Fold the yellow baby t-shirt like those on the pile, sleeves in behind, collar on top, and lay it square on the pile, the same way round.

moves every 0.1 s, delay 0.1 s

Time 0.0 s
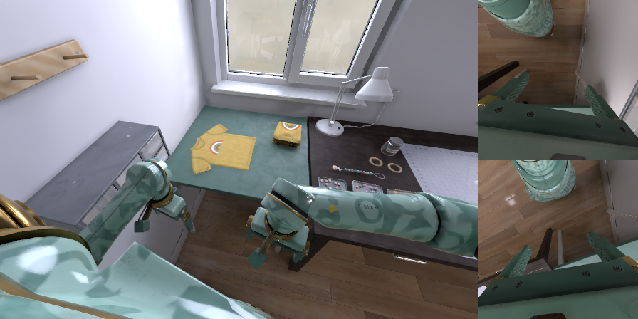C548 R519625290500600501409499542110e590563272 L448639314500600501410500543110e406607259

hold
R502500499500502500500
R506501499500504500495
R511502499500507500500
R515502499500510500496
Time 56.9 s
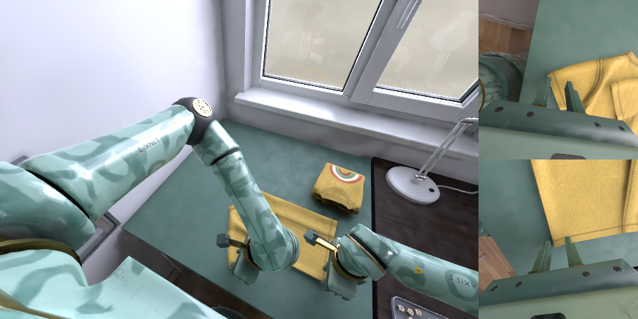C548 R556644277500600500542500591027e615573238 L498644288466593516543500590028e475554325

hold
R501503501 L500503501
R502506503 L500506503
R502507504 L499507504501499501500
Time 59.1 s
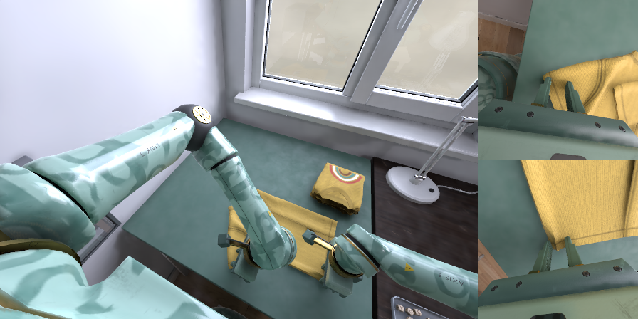C547 R557649279501600500542499591026e614575238 L498648290466593516542500591028e474557324

R500502499
hold
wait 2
R500502499500500501494 L500502500500500500493
hold
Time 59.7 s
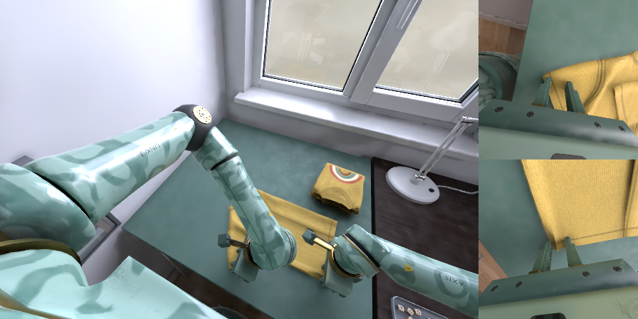C548 R557649279500600501542499591020e614575238 L498648290466593516542500591021e474557324

L500501500
hold
hold
R500503499
L500502500
R500502499
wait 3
L500501500
hold
R500503499
L500502500
R500502499
hold
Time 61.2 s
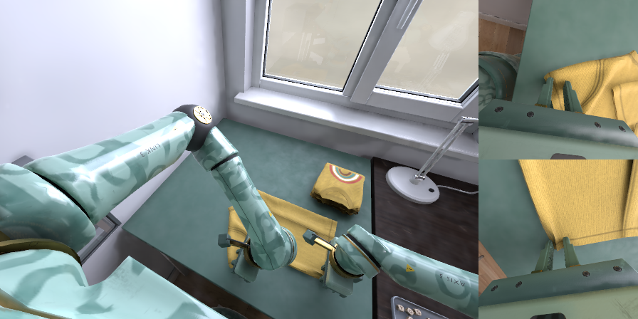C548 R557649279500600501542499591020e614575238 L498648290466592516542500591021e474557324

hold
hold
R500503499 L500501500
hold
hold
R500502499 L500502500
hold
hold
hold
R500503499
hold
L500501500
R500502499
L500502500
hold
hold
R500503499
hold
hold
R500502499
hold
hold
R500503499
L500501500
hold
R500502499 L500502500
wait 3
R500503499
hold
hold
R500502499
R500502499499500500493 L500501500500500500493
R500503499
hold
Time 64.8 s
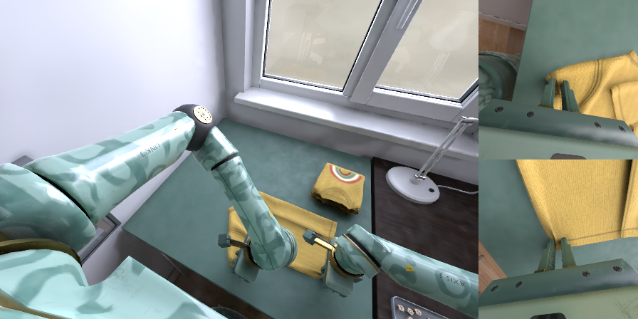C548 R557649279500600501542499591014e614575238 L498648290466592517542499591014e475557324

L500502500
R500502499
hold
R500503499499500500495 L499502500499500500494
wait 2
R500502498
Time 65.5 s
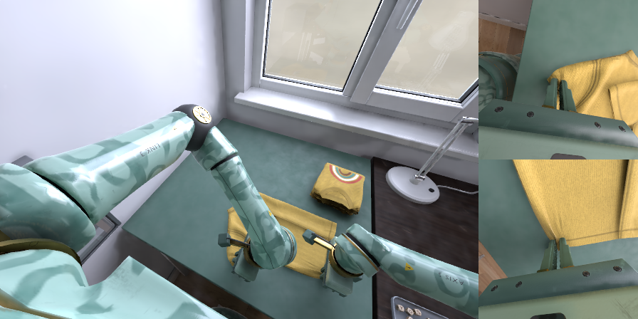C548 R557649280500600500542500591008e614575238 L498648290466593516542500591007e474557324

R500502498500501500495 L500501500500500500495
hold
R500503499 L500502500
hold
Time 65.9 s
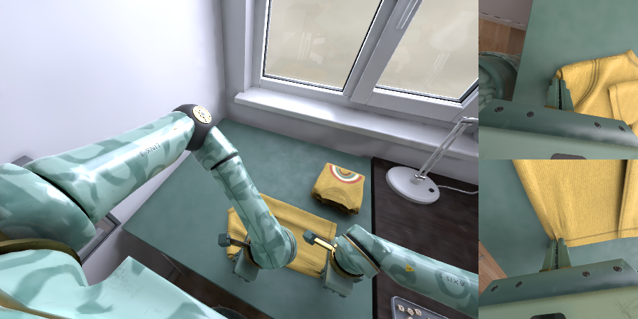C548 R557649279500600501543499590003e614575238 L498648290465592516542500591002e474557324

R500502499
hold
R500503499
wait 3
R500501499499500501500 L500498501
R500500499498500501500 L500494502499500500500
R500498500497500501500 L501490503498500500500
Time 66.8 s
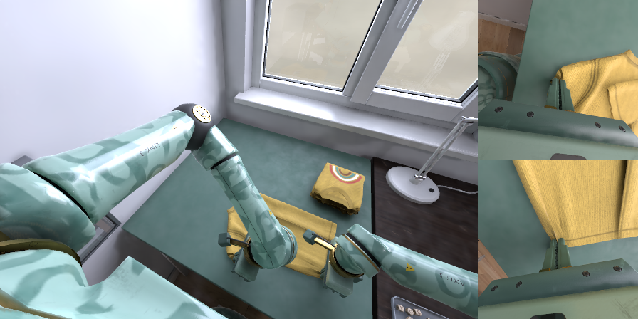C548 R557648279499600499543501590003e614575238 L498647290466593515542501591002e474556325

R500496500496500502500 L502487503498500501500
R500495501496500502500 L503485505498500501500
R501495501495500502500 L504484506497500501500
R501496502495500503500 L504485508497500501500
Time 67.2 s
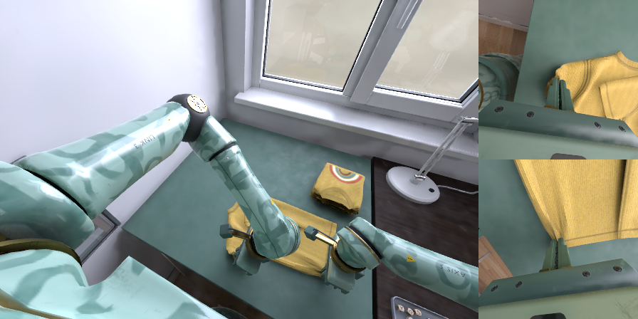C548 R558647280497600493543508590003e614574239 L499641292465593512542504591002e472551326

R500496502495500503500 L504486508497500501500
R501496501495500502500 L504486509496500502500
R501496501495500502500 L505487510496500502500
R501497502495500503500 L506487511496500502500
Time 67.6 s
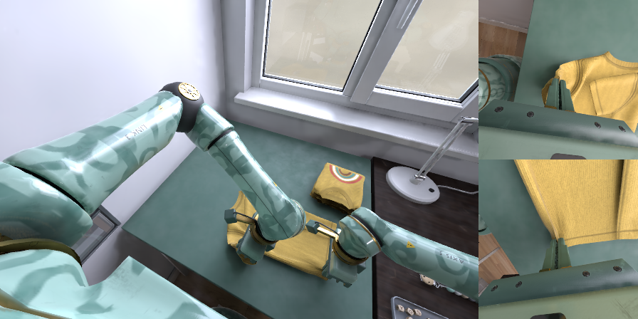C548 R558645280493599486542516589003e614572241 L501635296462592507542510590002e470547328

R501497503495500503500 L506487512496500502500
R502497503495500502500 L506489512496500502500
R501497502495500502500 L507491513496500502500
R501498502494500503500 L507494513496500502500
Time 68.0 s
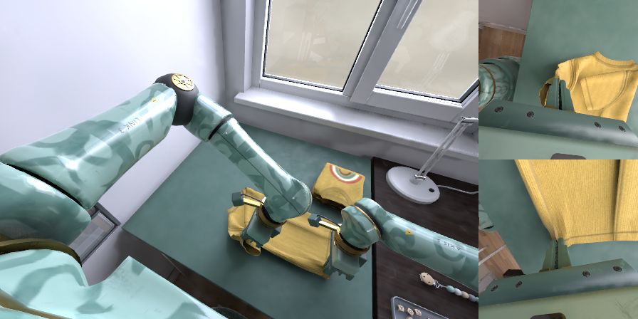C548 R559644282490597478541524588003e613572243 L504630302459591501542517589002e469544328

R501499503494500503500 L506497513496500502500
R501499503495500503500 L506499514496500502500
R501499502495500502500 L507500514496500502500
R502499502494500502500 L508500515496500501500
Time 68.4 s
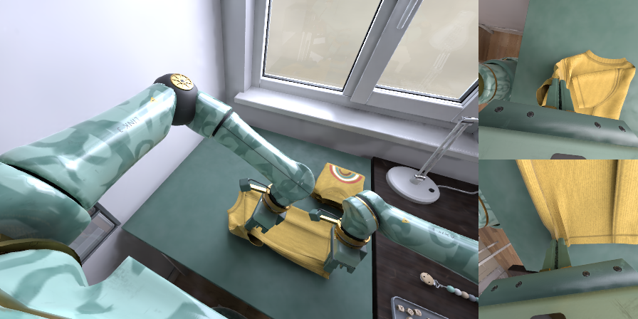C548 R559644283486594470540533585003e611571245 L506629308456590495541524588002e469545328

R502499503494500503500 L508501515496500501500
R501499503494500503500 L507501515496500502500
R501499503494500503500 L507501514495500502500
R501499502494500503500 L507501514496500502500
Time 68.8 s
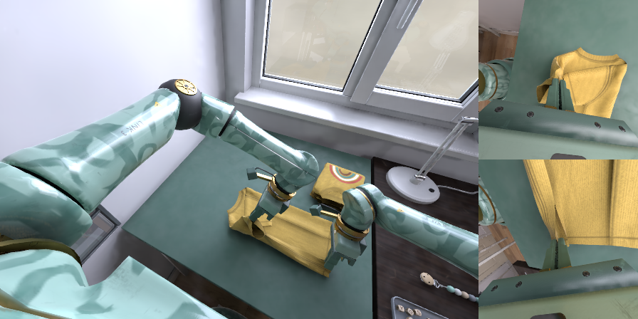C548 R560643284482591462538542582003e609571248 L510630314454588489540531586002e471548327

R501499502495500503500 L507502514496501502500
R501499502495500502500 L507505513497501501500
R501500502496500502500 L506507512497500501500
R501500503496500502500 L505509512497500501500
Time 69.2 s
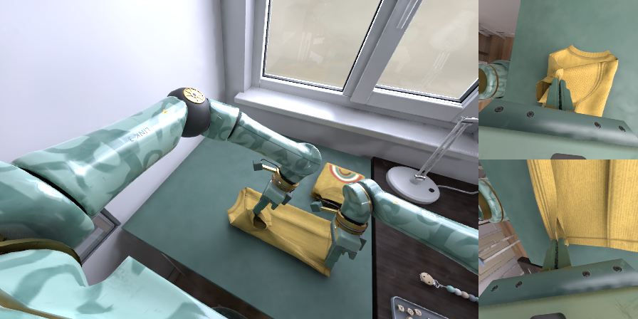C548 R560643285479587455537550579003e607571251 L513632320452586485539537584002e474551325

R501501502496500502500 L506511512497500501500
R501501502496500502500 L506512512498500501500
R501501502495500502500 L506513511497500501500
R501501502496500502500 L505513510498500501500
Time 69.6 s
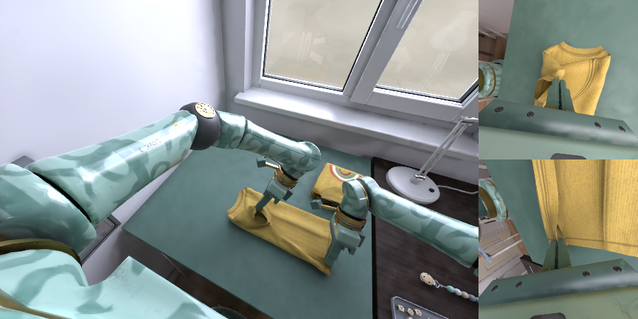C548 R561644286476583449535556575003e604571254 L515637325450584480538542582002e479558322

R501501502496500502500 L505513510499500501500
R501502501496500502500 L505513509499500501500
R501502501497500501500 L504512508
R500502501498500501500 L503510506
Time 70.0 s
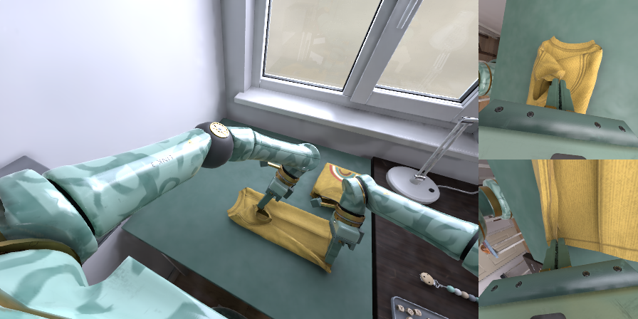C548 R561645287474579445533561572003e601572256 L517642329449583478537545581002e485564316

L502507504500501500500
R500500500
L501501500
R500500500499500500500 L500500500
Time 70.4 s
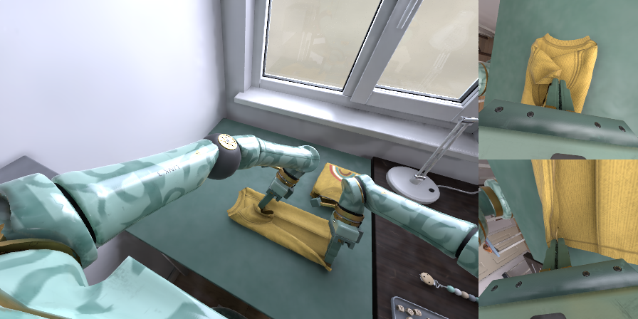C548 R561645288473579444533562571003e601572257 L518644331448583478538545581002e488567313

hold
hold
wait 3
R501498501 L500499501
R502497503 L501499503
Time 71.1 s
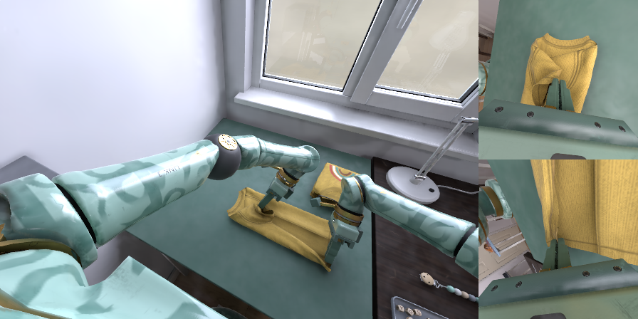C548 R561645288473578444533562571003e600572257 L518644331448583478538545581002e488567313

R502497505501500500500 L502499503501500499500
R502498505 L502499503502500499500
R502498505 L501499503
R502498504 L501499503501500499500
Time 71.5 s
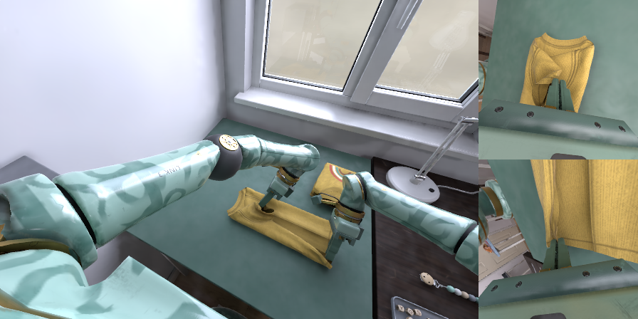C548 R562644290473579444533562571003e600571258 L519644332449584480538543582002e489567312

R501498502
hold
hold
hold
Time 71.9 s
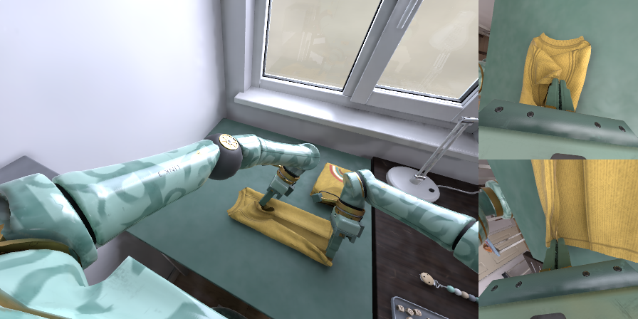C548 R563643291473579444533562571003e599571259 L519644333450584480539542582002e489566313

hold
R500499500500500499512 L500500499500500500512
hold
hold
R500500499 L500499500
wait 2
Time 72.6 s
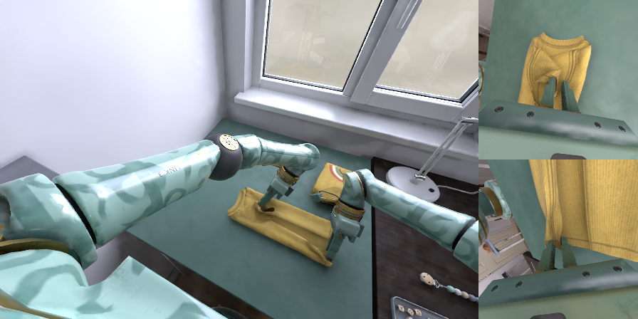C548 R563643291474579444534561571015e599570259 L519644333450584480539542582014e489566313

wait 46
R501498503501500500500 L501498503501500500500
R503496506502500500500 L503495506503500499500
R505492510504500499500 L504490509505500498500
R507488511506500498500 L504485510506500497500
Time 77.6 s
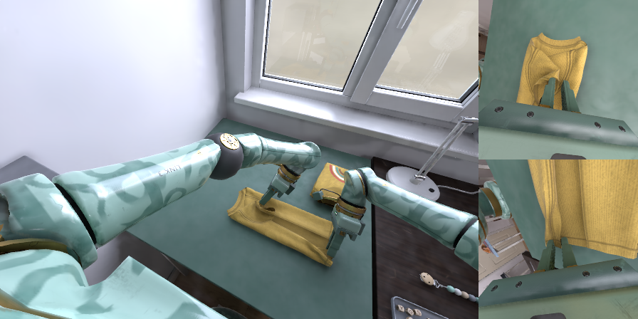C548 R564642293475581447534559573015e600569259 L520642335451586483539539584014e488565314

R507485510507500497500 L504482509507500497500
R507484509508500496503 L504480506507500497503
R506485507509500495500 L502479503507500497500
R506485505510500495500 L501480500507500496500
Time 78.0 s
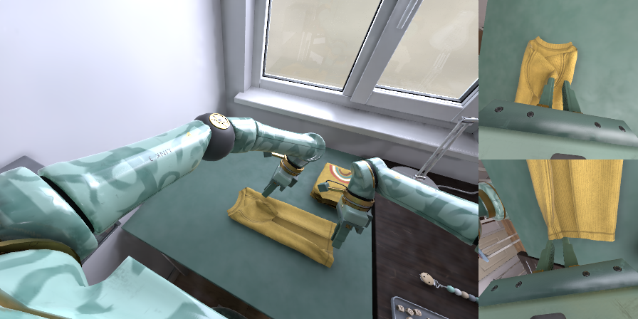C548 R567635297479588457537548580018e605564257 L522634338455589493541528587017e483556320

R505485503510500495500 L500481497507500496500
R505485502510500495503 L500481494507499497503e489476510
R504488501508500496500 L500485494506499498500e493479506
R503492500505500498500 L499490495504500498500
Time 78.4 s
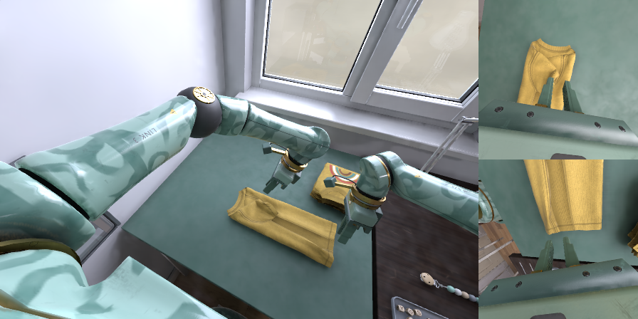C548 R569630299486594470540533585021e611560253 L522626337460591502541516590020e478546324

R501495500503500499500 L500494497
hold
hold
hold
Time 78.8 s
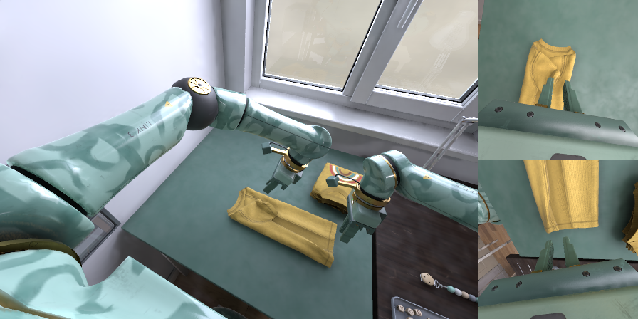C548 R570628299486595473540531586021e612560252 L522625336461592504542514590020e477545325

R501500500500502499500 L500500496501498499500
R502500500500504498503 L501499491503495497503
R502500501501507498500 L503499488504493496500
R502499501501509497500 L504499485505492495500
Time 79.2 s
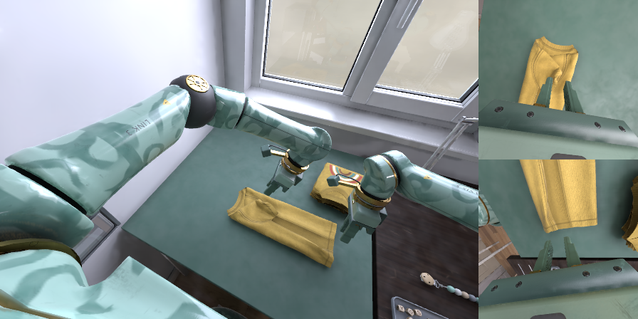C548 R570629299487596474546529584024e612560251 L523625333464593505537509592023e476543325

R503500501501510496500 L505499483506490494500
R503500502502511496504 L506499482506489494504
R502500502502511496500 L506499482506489494500
R502499502502511496500 L507499482506489493500
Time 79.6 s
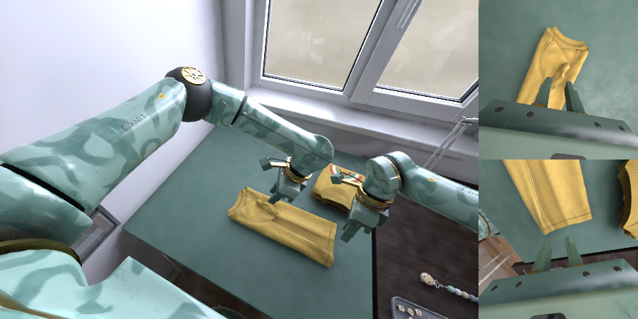C548 R572629300488597478560524576028e613560250 L525625326472595509523498597027e476540326

R502499502502511496500 L507499482506489493500
R502500502502511496504 L507500483505489493504
R502500502501511496500 L508500484505489493500
R502500502501511497500 L508499485506489494500
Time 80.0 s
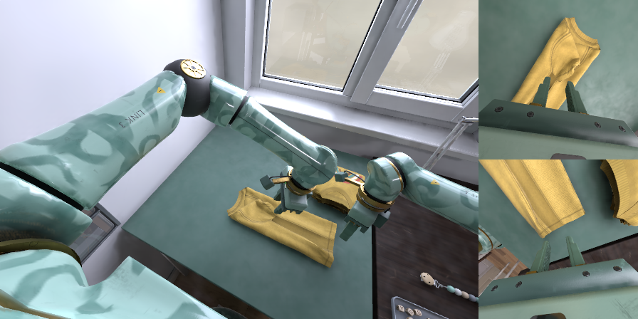C548 R573629301491598482573519565032e613561249 L528625319481597513506488599031e476537325

R502500503502511496500 L508499485506489494500
R503500502502511496504e500505496 L509499485506489493504
R502499502502511496500 L510500486506489493500
R501499502502512497500 L510500488506489494500
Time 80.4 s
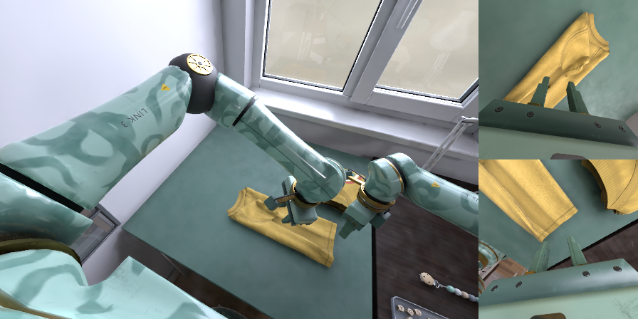C548 R574629302493599486584513552036e614563248 L533625313488597520488479597035e480535323

R501500502502513498500 L511500488504489494500
R501501503501513498503 L511500488503488494504
R501501503501514499500 L510501488502488494500
R501500503502514499500 L510501488502488494500
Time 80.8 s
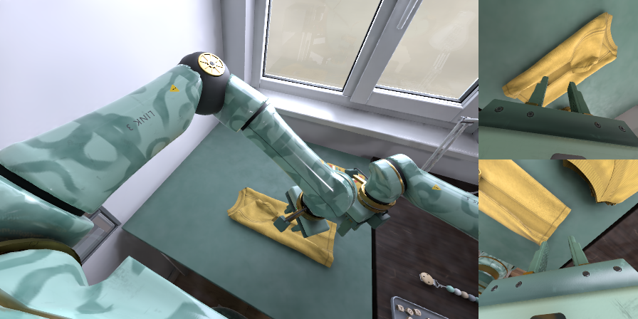C548 R574629304493599489593510535039e614564247 L537626308493597523469476592039e485534321

R501501504502514499500 L510502488503488494500
R500502504502514499504 L510502488503488494503
R500502504502514499500 L510503489503487494500
R500502504502514498500 L511504489502487494500
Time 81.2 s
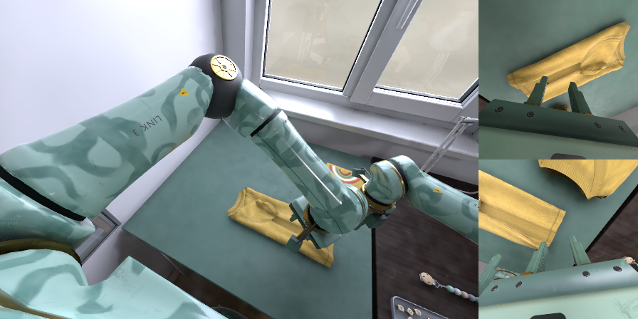C548 R575630306493600494599508514043e614567245 L542627303498596527450476583042e490534317

R500503504502514498500 L511504489502488494500
R499503504502514499503 L512505489503488494504e508508494
R499503504502514499500 L512506488503488494500e507516495
R498504504501514499500 L512506489503488493500e506519496
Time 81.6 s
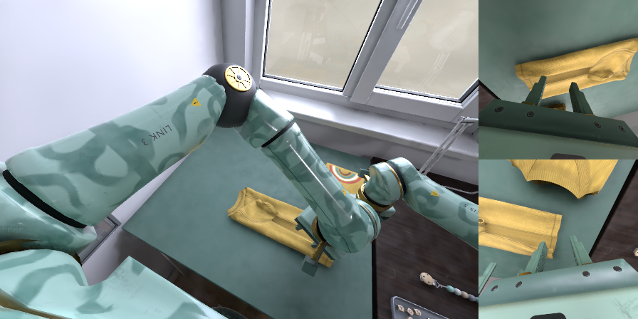C548 R574631307493600498600506493046e613569245 L547629298501595530434478572046e495537314

R498505503501514499500 L513506489503488494500e507520494
R498505503502514499503 L514507489502488494500e507522493
R498505503502513499500 L515509489502488494500e506523492
R497508502501512500500 L516511488501488493503e506526491
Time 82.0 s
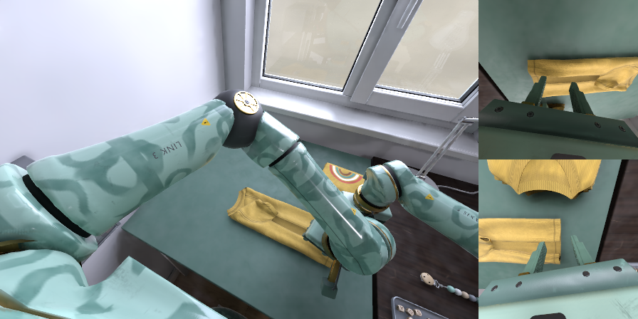C548 R574634309494600501596506473049e612572244 L553632293505594534420483558046e498546311

R497512502501511500500 L517515490500488493500e504529490
R496515501500509501500 L517518491499489494500e503531489
R497514501500507501500 L514517493499492495500e501530489
R498511500500505501500 L511513495499494496500e499525491
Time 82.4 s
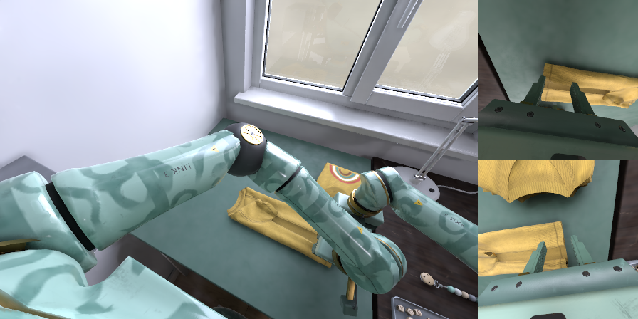C548 R572640310493600502591507460049e609576244 L560639289508594534411491544049e499559306

R498505500 L506507497e498515495
hold
hold
hold
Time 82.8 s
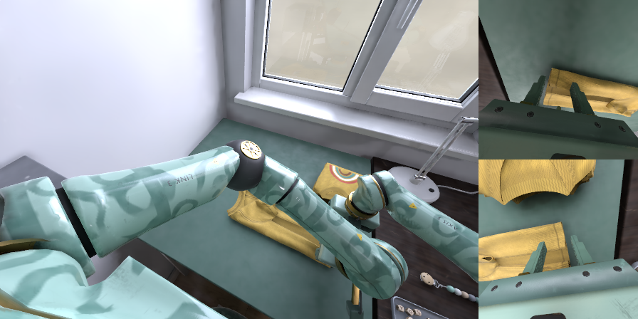C548 R572641310493600503590507458049e609577244 L562641289509594534410493542049e499563305

hold
hold
hold
R500499500
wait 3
R499503500 L500503500
R498507500500500499500 L500507501
R497509500 L500509501
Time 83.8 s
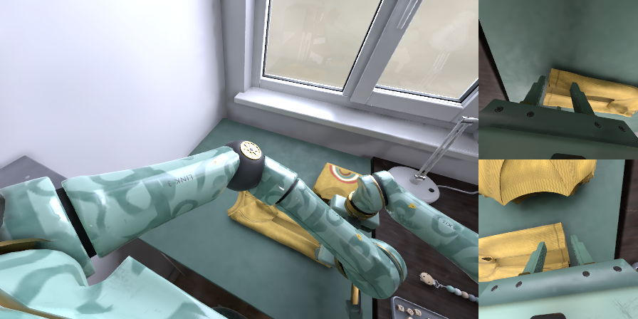C548 R572643310493600502590507458049e608578244 L562643289508594534410493542049e499564304

R498509500 L500509501
R498509500501501500500 L501509501
R498508500 L501508501e497511497
R498505500 L500504500
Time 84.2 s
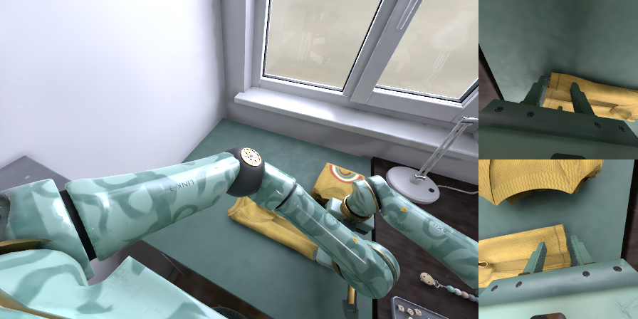C548 R571647310494600503590507457049e607580244 L563647290508594534410493542049e498568303

L499501500
R500499500
hold
L500500500
R500501500 L500501500
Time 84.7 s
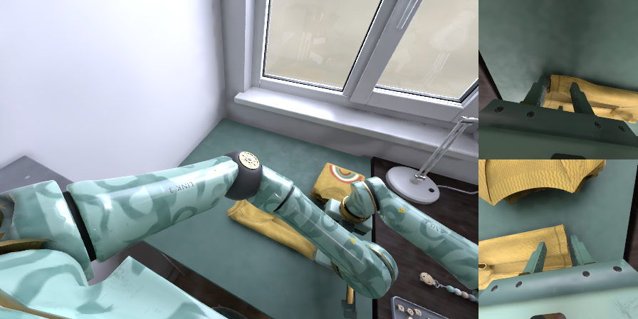C548 R571647310494600503590507457049e607580244 L562647290509594534410493542049e498568303

R500502500 L500502500
R499503500 L500502499
R499503499 L499502499
R500502499 L499502500
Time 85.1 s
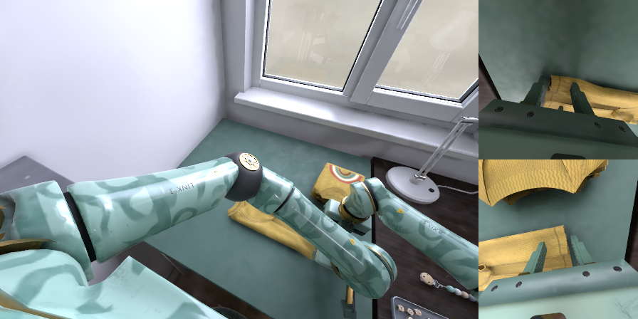C548 R571648310494600503590507457049e606581244 L563648290509594534410493542049e498569303

R500502499
R500503500 L499502500
R500503500
hold
L499503500
hold
R500502499 L499502500
hold
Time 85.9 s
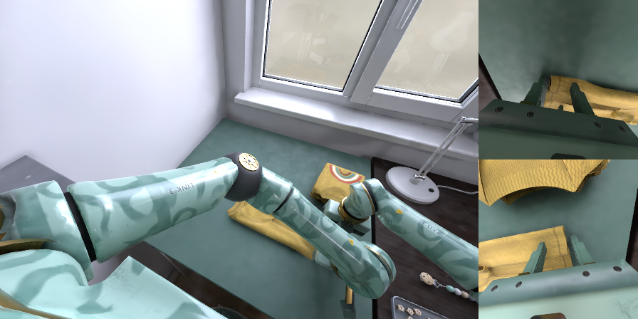C547 R571648310494600503590507457049e606581244 L563648290509594534410494542049e498569303

hold
R500502500500499499497 L499502500500500501496
R500503500500499500500
R500503499499500500497
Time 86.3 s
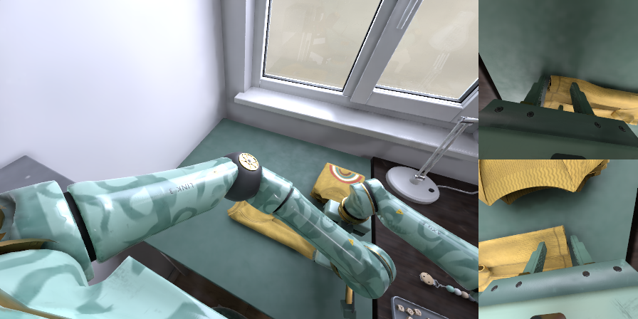C547 R571648311494600504590507458046e606581244 L563648290509594534410494542045e498569303

R501503499499500500500 L499503500500500501497
R500503499500499500497 L499503500500500501495
R500503499500499501500
R501503499500500501495 L499502501500500501495
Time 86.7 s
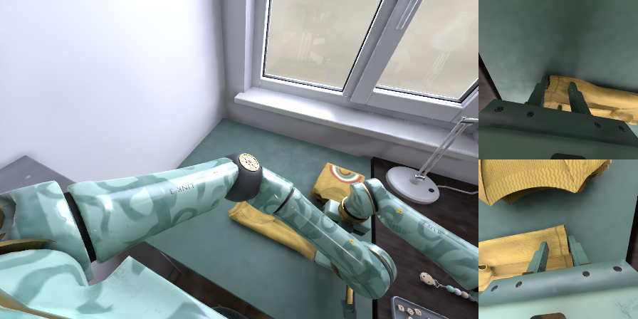C547 R571648311493600504591508458040e606581244 L563648290509594534410493542040e498569303

hold
R500503499500500500496 L499503501500500501496
R500503499500500501500
R500503499500500501496 L499502501501500501495
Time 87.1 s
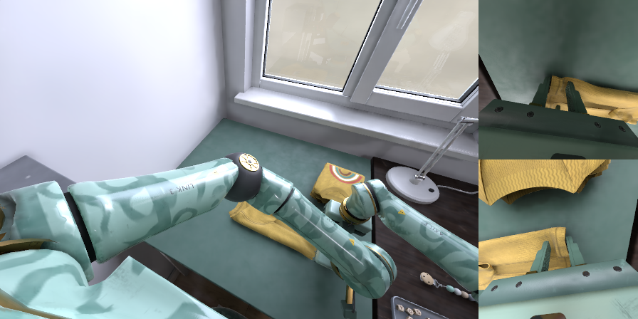C547 R571648310492600504590510458032e607581243 L563648290508594533410493542032e498569303

R500504499500500501500 L499502501501500502500
R500503499500500501495 L499503500501500502496
R500503499500500501500
R500503500500500501496 L499503500500500502496
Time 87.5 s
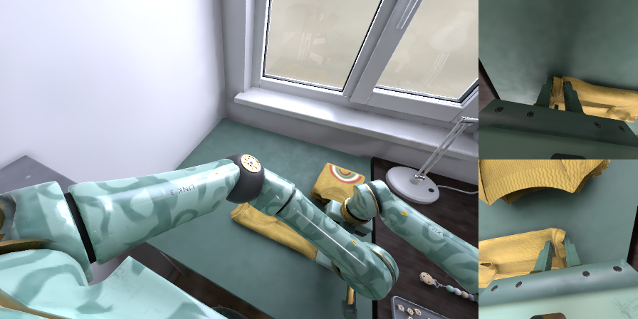C547 R571648310490599505590512458023e607582242 L563648290507594535410491542023e499569302

R500503500500500502500
R501503499501500502495 L500503500501500502495
L500503500501500502500
R501504499500500501494 L500502501501500502495
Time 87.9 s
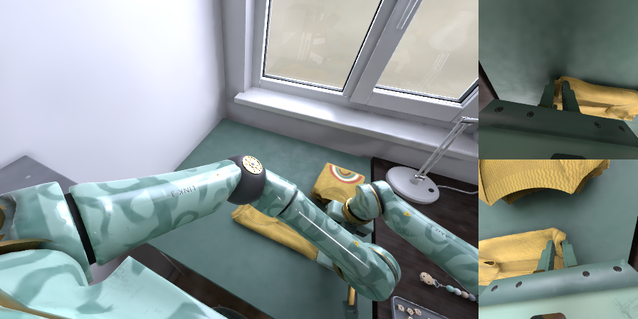C547 R571648310487599506590515459016e608582241 L563648290505593536410488542015e500569300

R500503500500500501500 L499503501500500502500
R500504499500500501497 L499503500500500502496
R501504499500500501500 L499503500501500502500
R501503499500500501500
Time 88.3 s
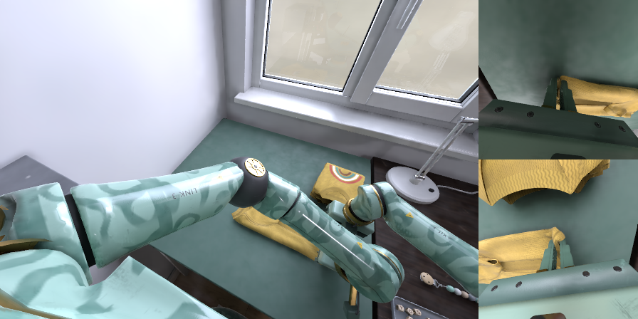C547 R571648311485599507590517459009e608582241 L563648290502593536410486542007e501569299

R501503499501500501500 L500502500500500501500
L500503500500500501500
hold
R500504499499500500500
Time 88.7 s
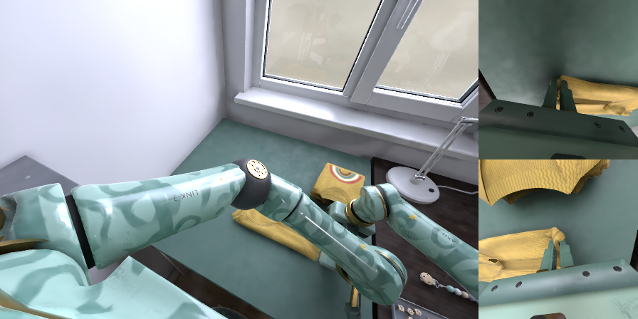C547 R571648311483598508589518459009e608583240 L563648290501593538411484542007e502569299

hold
hold
hold
R500503499 L499502500
R500500500 L499500500
